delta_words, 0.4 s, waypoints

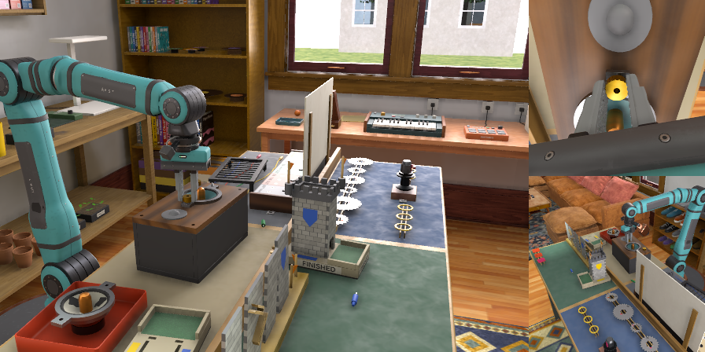R -187 438 1144, 0 100 -1, -99 0 11, 22. Base. Camera 604, 0 32 95, 100 0 0

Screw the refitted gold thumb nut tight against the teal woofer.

R right 0 cw 62 close 10 B500500500
